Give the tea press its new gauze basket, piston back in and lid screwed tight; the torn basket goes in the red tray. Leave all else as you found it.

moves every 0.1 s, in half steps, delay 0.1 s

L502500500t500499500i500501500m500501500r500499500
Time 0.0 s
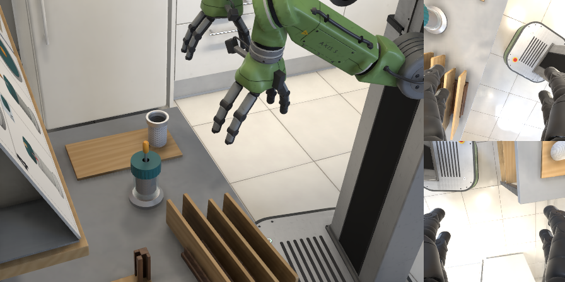C538 R515674554497600495405496471126t518426647i518574647m482574647r482426647e585638579 L530666478495599509574498567126t518574647i518426647m482426647r482574647e603635482

R498498494t500506500i500494500m500494500r500506500 L500500500498510500500t500494500i500506500m500506500r500494500
R493496485t500512500i500489500m500489500r500511500 L498502500492528503500t500488500i500512500m500512500r500488500
R484494473500500502500t500511500i500489500m500489500r500511500 L496506498486548505500t500489500i500512500m500512500r500488500
R475490462500498502500t500509499i500489499m500489499r500511499 L494510499482568505500t500491500i500511500m500511500r500489500
R472490452498498502500t500506500i500489500m500489500r500511500 L492510499478584504500t500494500i500511500m500511500r500489500
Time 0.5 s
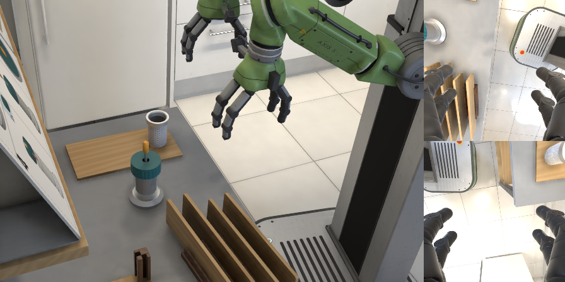C538 R511673548497600495405495470106t518439647i518561647m482561647r482439647e580638578 L529668477494600502593505537106t518561647i518440647m482440647r482560647e604635482

R469488446498498502500t500505500i500489500m500489500r500511500 L490510497474594504500t500495500i500511500m500511500r500489500e502512500
R469488444498498504500t500506500i500488500m500488500r500512500e473500488 L490510497472598502500t500495500i500511500m500511500r500489500e504514500
R469488442498498504500t500507500i500489500m500489500r500511500e458496475 L490508497472600498500t500493500i500511500m500511500r500489500e506512500
R471486440498498502500t500508500i500489500m500489500r500511500e455492470 L490508497469600495500t500492500i500510500m500510500r500490500
R473486440498498502500t500508500i500495500m500495500r500505500e459490471 L488508499469598495500t500491500i500504500m500504500r500496500
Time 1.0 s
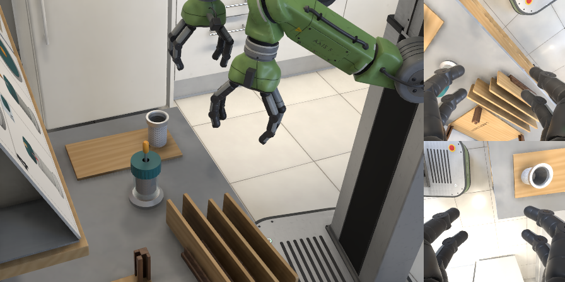C538 R503670534495600495405494469082t518448647i518546647m482546647r482454647e570637573 L526670476488598486589504454083t518553647i518454647m482454647r482546647e605637481

R473486440498498504500t500508500i500495500m500495500r500505500e463492469 L486504501467598493500t500491500i500503500m500503500r500497500
R475488438496496504500t500509500i500496500m500496500r500504500e481498484 L488504501465596491500t500502500i500502500m500502500r500498500e510514497
R477486438496496504500t500499500i500499500m500499500r500501500e487492487 L486504501465596489500t500500499i500509499m500509499r500491499e506526498
R479484438t500502500i500491499m500491499r500509499 L486502501463596485500t500499500i500501500m500501500r500499500e510516495
R479484438498498502500t500503500i500498500m500498500r500502500e478486478 L486500503458594483500t500495500e512508495
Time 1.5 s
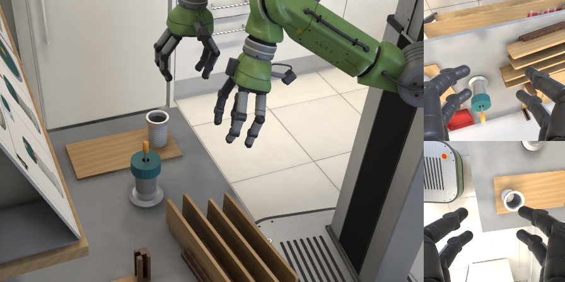C538 R495667517492599493406491466067t518456647i518540647m482540647r482460647e559633564 L521672475476593471516474405070t518547647i518462646m482462646r482538646e607639481

R479486438496498504500i500499500m500499500r500501500e489490485 L484502503456594484500t500495500e515510493
R481484437496496504500t500501500 L484500505456592484500
R481484437t500502500 L487498507454590482500
R483484437496498504500 L485496507450590480500
R483484437494496504500 L483496507448588480500
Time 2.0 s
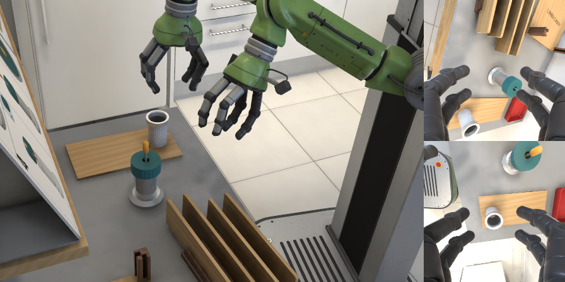C538 R489663499491599492407489464061t518460647i518537647m482537647r482463647e550627553 L516671476461583461436444447067t518541646i518459647m482459647r482541647e611639479

R485484437494496504500 L483496509444586479500
R485484439 L485494511442584479500
R487482439494498504500 L485492513440582479500
R489480437494496504500 L485492513438580481500
R491482443494496504500 L485492513438574483500
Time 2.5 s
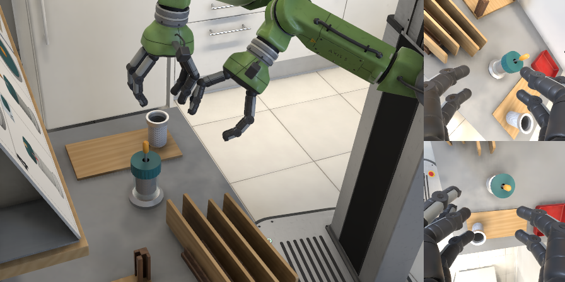C538 R485658481488599489409485462060t518462647i518537647m482537647r482463647e543623542 L510670479443570457419459541066t518541646i518459647m482459647r482541647e616638476

R494482446494496502500 L487492513442566483500
R495484458494496502500 L491494513451554486500
R496488470 L493496511463540491500
R499494482496500502500 L497496508478524496500
hold
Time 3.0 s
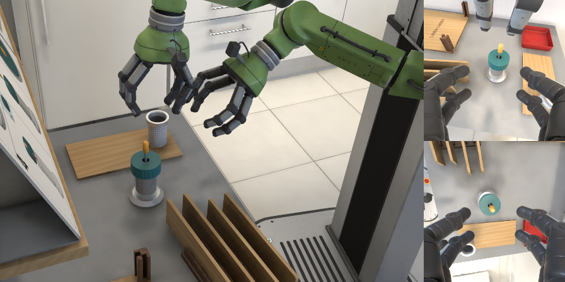C538 R483655468487598485410482460060t518462647i518537647m482537647r482463647e539619533 L507668481430559461451499587066t518541646i518459647m482459647r482541647e620636473

L502498502498500500500
hold
hold
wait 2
R502498504 L502498504
hold
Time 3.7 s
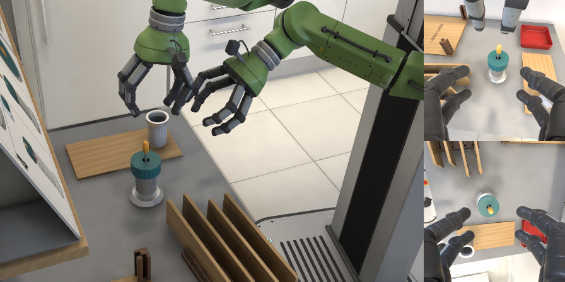C538 R483655468486598485410481461060t518462647i518537647m482537647r482463647e539619533 L507668481430559460451500587066t518541646i518459647m482459647r482541647e620636473

R502498504
hold
hold
Le500508500
R502510502 L502510502e500518500
R502526502e500526500 L502526502e500532500
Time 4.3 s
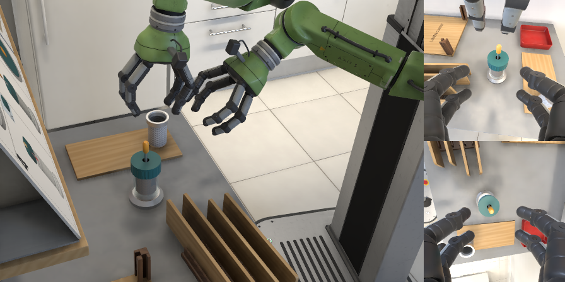C538 R483655468486598484410481461060t518462647i518537647m482537647r482463647e539620533 L507668482430559460451500587066t518541646i518459647m482459647r482541647e620637473

R500540502e500540500 L500540502e500544500
R500546502e500548500 L500546502e500548500
R500544502e500546500 L502544502e500546500
R502532504e500536500 L502534502e500536500
R502516504 L502516504e500518500
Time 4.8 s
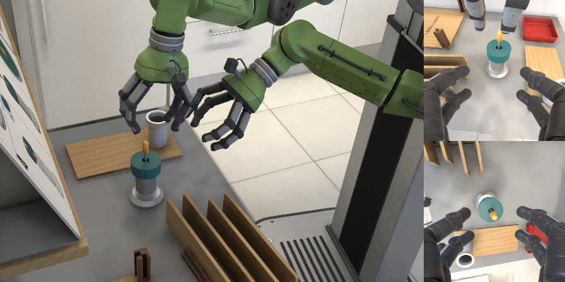C538 R483666468486598485410481461060t518462647i518537647m482537647r482463647e539630533 L507679482430559460451500587066t518541646i518459647m482459647r482541647e620648473

Le500504500
L502500502
hold
L500500502
hold
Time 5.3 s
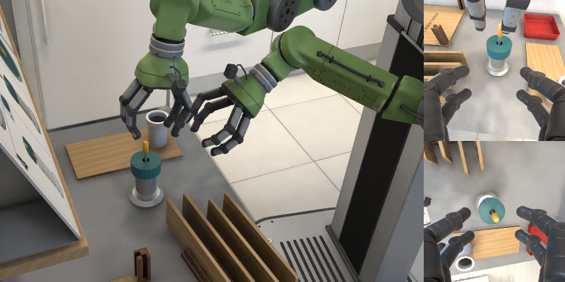C538 R483668469486598485410481461060t518462647i518537647m482537647r482463647e539633533 L507681482430559460451500587066t518541646i518459647m482459647r482541647e620650473

R500504502502498498500 L494510500498502504500
R496512502508498495500 L484528497495502510500
R490524501511496491500 L473548492491500515500
R488534501515494487500 L463562487488500521500
R486542503515494487500 L457568486488500523500
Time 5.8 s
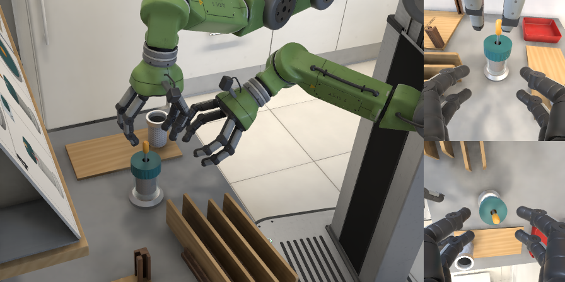C538 R482672469492599491410489457060t518462647i518537647m482537647r482463647e537631531 L502688480425551458451500587066t518541646i518459647m482459647r482541647e619654473

R488548503513494489500 L455566486490500523500
R494550502509494493500 L457550486492502519500
R498548504504494498500 L460534483493502513500
R502542504500492500500 L460520479495500508500
R502532504498492500500 L458512477495500508500
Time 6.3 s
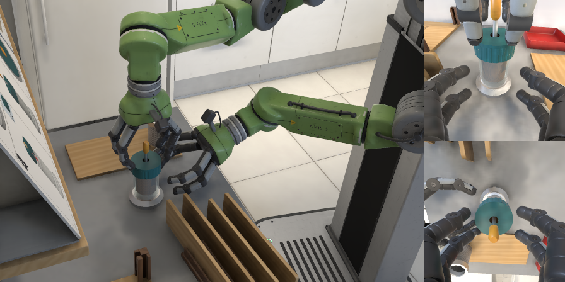C538 R480686469500600501413500451060t518462647i518537647m482537647r482463647e531628526 L489702475418534454451500587066t518541646i518459647m482459647r482541647e612663478

R500524502498494500500 L460510479497500506500
R500520502500494502500 L468508483498500504500
R500512502 L481504490
hold
hold
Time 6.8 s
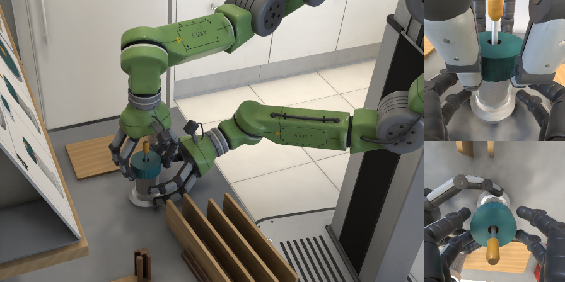C538 R479691469500600500415500447060t518462647i518537647m482537647r482463647e532632526 L481705470417530453451500587066t518541646i518459647m482459647r482541647e605666481

Rt500501500i500499500m500499500r500501500 L502496502t500499500i500501500m500501500r500499500
R502498502t500507500i500493500m500493500r500507500 Lt500493500i500507500m500507500r500493500
Rt500512500i500488500m500488500r500512500 Lt500488500i500512500m500512500r500488500
Rt500512500i500488500m500488500r500512500 Lt500488500i500512500m500512500r500488500
Rt500506500i500488500m500488500r500504500 Lt500488500i500512500m500512500r500488500
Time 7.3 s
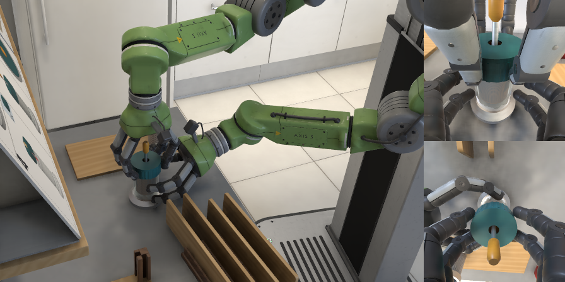C538 R480691469500600500415500447047t518468647i518531647m482531647r482468647e532632526 L481704470417530453451500587051t518533647i518467647m482466647r482533647e605666481

Rt500508498i500489497m500489497r500512497 Lt500497499i500506498m500507498r500495498
Rt500519493i500474490m500473490r500528490 L500500502t500487496i500522493m500523493r500479493
R502500502t500530488i500461481m500461481r500542481 Lt500476491i500536485m500537485r500465485
Ri500461482m500460482 Lt500473489i500540482m500540482r500461483
Rm500461482 Lt500474490i500539483r500462484
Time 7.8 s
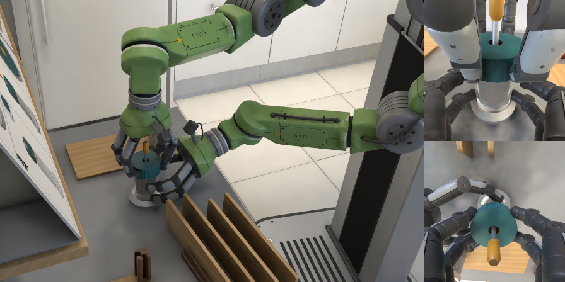C538 R479692469500600500415500447041t519471646i518528646m482528646r482470646e532632526 L481704470417530453451500587043t518529646i518470646m482469646r482529646e605666481

Lm500539483r500463484
L502498502498500502500
hold
hold
R502496502500476500500
R502496502500450500500
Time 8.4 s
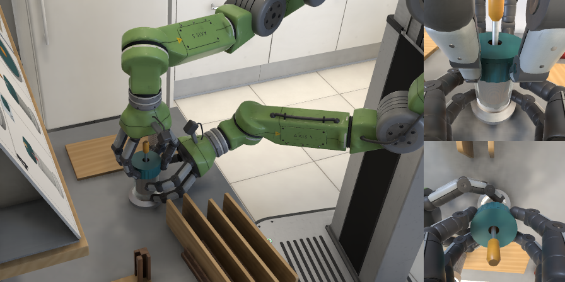C538 R480692469499600500415500447041t520471646i518528646m482528646r482470646e532632526 L480704470417529453451500587043t519529646i518470646m482469646r482529646e605666481

R502498500500440500500e498484498
R500496502500438500500
R502496502500418500500
R502496502500394500500
R502496502500384500500
